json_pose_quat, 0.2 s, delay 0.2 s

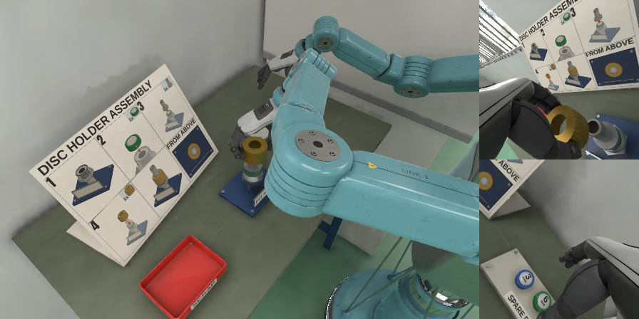R 643 -106 981, 0 0 -100, 98 22 0, 96, tips 15 -12 123, 21 106 124, 4 106 125. L 527 191 1044, 0 0 -100, -61 -79 0, 51, tips 15 -12 124, 21 -79 125, 4 -78 125. Camera 232 637 1607, 40 -53 -75, -80 -60 0
{"right": {"position": [0.643, -0.106, 0.981], "rotation": [0.001, -0.624, -0.781, -0.001], "gripper": 0.096, "thumb": [0.015, -0.012, 0.123], "index": [0.021, 0.106, 0.124], "middle": [0.004, 0.106, 0.125]}, "left": {"position": [0.527, 0.191, 1.044], "rotation": [0.001, -0.947, 0.321, 0.001], "gripper": 0.051, "thumb": [0.015, -0.012, 0.124], "index": [0.021, -0.079, 0.125], "middle": [0.004, -0.078, 0.125]}}

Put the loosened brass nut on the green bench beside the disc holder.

{"right": {"position": [0.643, -0.105, 0.982], "rotation": [0.000, -0.624, -0.781, -0.001]}, "left": {"position": [0.472, 0.265, 1.021], "rotation": [-0.002, -0.944, 0.331, 0.001], "gripper": 0.036, "thumb": [0.016, -0.041, 0.118], "index": [0.021, -0.062, 0.122], "middle": [0.004, -0.067, 0.123]}}
